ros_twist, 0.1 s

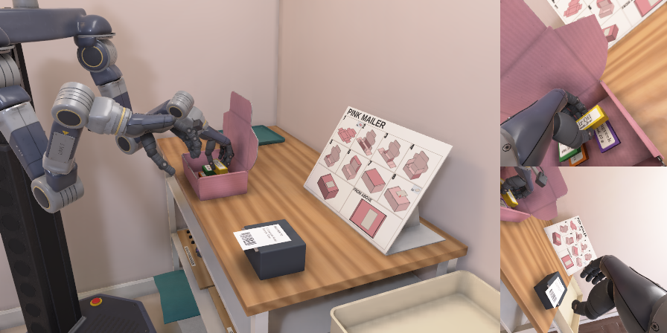R 551 -217 1107, 57 0 -82, 53 76 37, 47, tips 15 16 124, 21 78 126, 4 78 126, -13 78 122, -28 81 109. L 491 197 929, -1 0 -100, -82 -57 1, 23, tips 16 -27 125, 21 -64 125, 4 -64 125, -12 -63 122, -28 -61 109. Base. Camera 895 -950 1419, -23 90 -38, 97 25 0

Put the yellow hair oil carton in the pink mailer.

right_twist: {linear: {x: 0.000, y: 0.000, z: 0.000}, angular: {x: 0.00, y: 0.00, z: 0.00}}
right_gripper: {position: 0.047}
right_thumb: {thumb_x: 0.000, thumb_y: 0.000, thumb_z: 0.000}
right_index: {index_x: 0.000, index_y: 0.000, index_z: 0.000}
right_middle: {middle_x: 0.000, middle_y: 0.000, middle_z: 0.000}
right_ring: {ring_x: 0.000, ring_y: 0.000, ring_z: 0.000}
right_little: {little_x: 0.000, little_y: 0.000, little_z: 0.000}
left_twist: {linear: {x: 0.011, y: -0.004, z: -0.114}, angular: {x: 0.00, y: 0.00, z: 0.00}}
left_gripper: {position: 0.008}
left_thumb: {thumb_x: 0.000, thumb_y: 0.000, thumb_z: 0.000}
left_index: {index_x: 0.000, index_y: 0.000, index_z: 0.000}
left_middle: {middle_x: 0.000, middle_y: 0.000, middle_z: 0.000}
left_ring: {ring_x: 0.000, ring_y: 0.000, ring_z: 0.000}
left_little: {little_x: 0.000, little_y: 0.000, little_z: 0.000}
cmd_vel: {linear: {x: 0.000, y: 0.000}, angular: {z: 0.00}}
